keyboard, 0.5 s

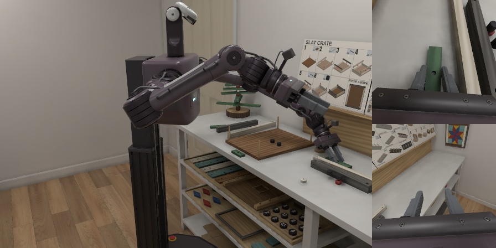R 351 249 878, 80 42 -42, -46 0 -89, 44. L 653 648 1416, 31 71 -63, -90 0 -44, 29. Base. Camera 668, -1 30 95, 100 4 0

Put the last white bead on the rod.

R> a5 f77 w4 i2 e2 j5 L> a19 r76 w25 q4 x29
